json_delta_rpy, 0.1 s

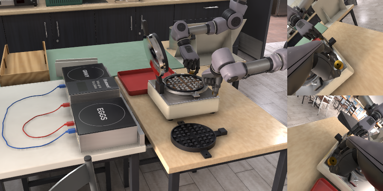R 406 -111 107, 0 0 -100, -22 98 0, 13, tips 13 27 124, 22 66 125, 5 45 63, -12 43 56, -28 40 51. L 400 128 107, -1 0 -100, 14 99 0, 13, tips 14 -28 124, 22 -67 125, 5 -45 63, -12 -43 56, -28 -39 52. Base. Camera 1037 1306 747, -23 -86 -45, -97 26 0

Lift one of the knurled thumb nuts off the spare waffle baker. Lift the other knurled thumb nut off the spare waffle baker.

{"right": {"grip": 0.24, "middle": {"middle_x": 0.0, "middle_y": 0.0, "middle_z": 4.0}, "ring": {"ring_x": 0.0, "ring_y": 0.0, "ring_z": 2.0}, "little": {"little_x": 0.0, "little_y": -1.0, "little_z": 3.0}}, "left": {"grip": 0.24, "middle": {"middle_x": 0.0, "middle_y": 0.0, "middle_z": 3.0}, "ring": {"ring_x": 0.0, "ring_y": 0.0, "ring_z": 2.0}, "little": {"little_x": 0.0, "little_y": 1.0, "little_z": 2.0}}}
